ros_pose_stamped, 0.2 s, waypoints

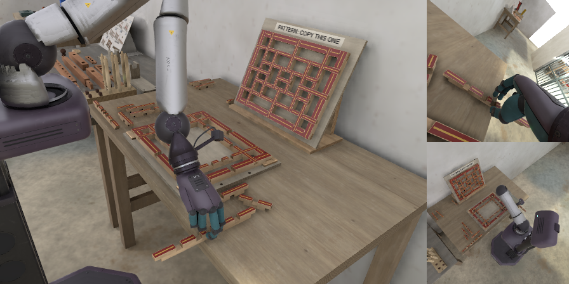R 294 -335 850, 0 -4 -100, -1 -100 4, 22, tips 15 29 124, 23 65 125, 6 65 125, -10 40 66, -22 39 60. Base. Camera -10 -769 1377, 51 70 -50, 82 -57 3
pose: {position: {x: 0.2941, y: -0.3347, z: 0.8500}, orientation: {x: 1.000, y: -0.003, z: -0.001, w: 0.019}}
gripper: {position: 0.0217}
thumb: {thumb_x: 0.0153, thumb_y: 0.0286, thumb_z: 0.1241}
index: {index_x: 0.0234, index_y: 0.0654, index_z: 0.1254}
middle: {middle_x: 0.0061, middle_y: 0.0652, middle_z: 0.1253}
ring: {ring_x: -0.0096, ring_y: 0.0400, ring_z: 0.0660}
little: {little_x: -0.0215, little_y: 0.0394, little_z: 0.0598}
base: {forward: 0.0000, left: 0.0000, turn_left: 0.000}

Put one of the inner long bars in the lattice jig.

pose: {position: {x: 0.2944, y: -0.3346, z: 0.8346}, orientation: {x: 1.000, y: -0.003, z: 0.000, w: 0.019}}
gripper: {position: 0.0221}
thumb: {thumb_x: 0.0154, thumb_y: 0.0283, thumb_z: 0.1242}
index: {index_x: 0.0234, index_y: 0.0656, index_z: 0.1255}
middle: {middle_x: 0.0061, middle_y: 0.0654, middle_z: 0.1254}
ring: {ring_x: -0.0097, ring_y: 0.0399, ring_z: 0.0652}
little: {little_x: -0.0214, little_y: 0.0394, little_z: 0.0599}
base: {forward: 0.0001, left: 0.0000, turn_left: 0.000}
